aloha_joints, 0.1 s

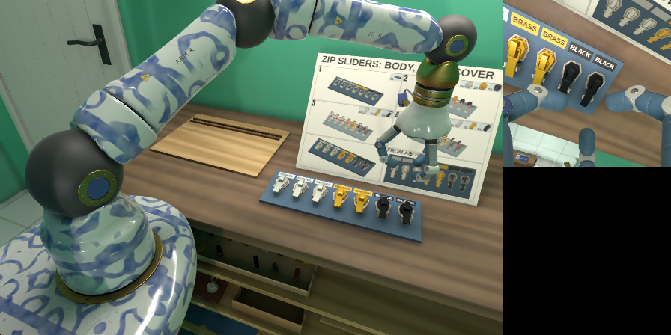R joints 17 61 -64 69 53 79 18, 448 -425 115, 0 0 -100, -7 -100 0, 42, tips 0 -30 134, 25 15 134, -25 14 133. Torso joints 516. Base. Camera -166 -344 496, 76 33 -57, 39 -92 -2
[0.294, 1.067, -1.120, 1.206, 0.931, 1.380, 0.320, 0.30, 0.000, -0.030, 0.134, 0.025, 0.015, 0.134, -0.025, 0.014, 0.133, 0.516, 0.000, 0.000, 0.000]

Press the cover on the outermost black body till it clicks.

[0.245, 1.039, -1.169, 1.215, 0.926, 1.431, 0.382, 0.39, 0.000, -0.036, 0.137, 0.031, 0.018, 0.137, -0.031, 0.018, 0.138, 0.515, 0.000, 0.000, 0.000]
